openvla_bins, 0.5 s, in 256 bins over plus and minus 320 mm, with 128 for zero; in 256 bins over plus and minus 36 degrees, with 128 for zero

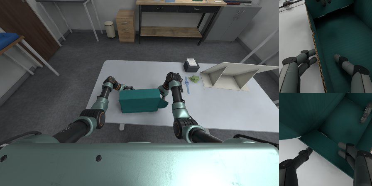R 129 60 762, -41 67 62, -66 -68 31, 65, tips 0 -42 145, 12 40 147, -12 41 147. L -64 16 841, 68 41 60, -27 91 -32, 43, tips 0 30 145, 12 -31 147, -12 -30 147. Base. Head 0 57. Camera 741, 0 -54 -84

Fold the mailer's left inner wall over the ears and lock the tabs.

128 128 128 127 130 127 156 128 129 128 128 127 128 128 128 128 128 128 128 128 128 128 99 128 129 128 128 128 128 128 128 128 128 128 128 128 128
